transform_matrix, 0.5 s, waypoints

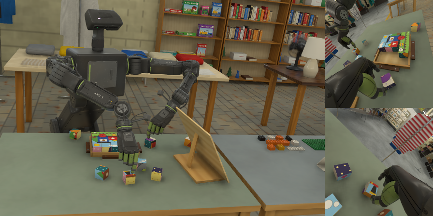R 675 -117 72, 1 -1 -100, 99 -17 1, 33, tips 15 14 125, 15 80 125, 7 43 74, -10 40 66, -21 39 59. L 439 134 72, -20 -7 -98, -34 94 0, 34, tips 15 -13 125, 15 -80 125, 6 -43 74, -10 -41 66, -21 -39 60. Base. Camera 1723 -720 742, -78 54 -33, 53 84 11
right matrix: 0.168 0.986 0.006 0.675 0.986 -0.168 -0.010 -0.117 -0.009 0.007 -1.000 0.072; gripper: 0.033; thumb: 0.015 0.014 0.125; index: 0.015 0.080 0.125; middle: 0.007 0.043 0.074; ring: -0.010 0.040 0.066; little: -0.021 0.039 0.059
left matrix: -0.918 -0.344 -0.197 0.439 -0.336 0.939 -0.072 0.134 0.210 0.000 -0.978 0.072; gripper: 0.034; thumb: 0.015 -0.013 0.125; index: 0.015 -0.080 0.125; middle: 0.006 -0.043 0.074; ring: -0.010 -0.041 0.066; little: -0.021 -0.039 0.060
base: 0.000 0.000 0.000

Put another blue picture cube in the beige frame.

right matrix: 0.168 0.986 0.004 0.675 0.986 -0.168 -0.009 -0.117 -0.008 0.006 -1.000 0.071; thumb: 0.015 0.013 0.125; little: -0.022 0.039 0.058
left matrix: -0.913 -0.358 -0.197 0.439 -0.349 0.934 -0.077 0.133 0.212 -0.001 -0.977 0.036; gripper: 0.026; thumb: 0.015 -0.018 0.125; index: 0.015 -0.075 0.125; ring: -0.010 -0.041 0.065
